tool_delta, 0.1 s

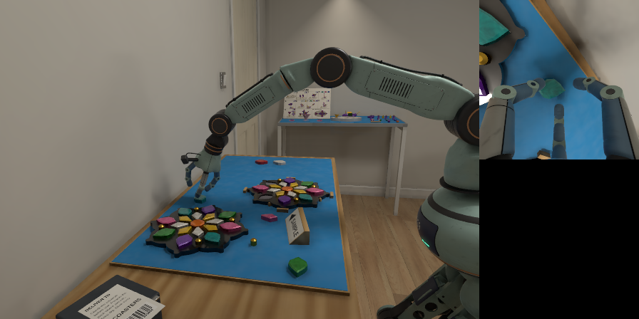R -151 376 1019, -38 91 19, -4 -22 98, 52, tips 0 -34 147, 30 17 147, -29 17 146. Base. Camera 433, -1 26 96, 100 3 0

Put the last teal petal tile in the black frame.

R501500511500499503505t500497500i502502500m497501500
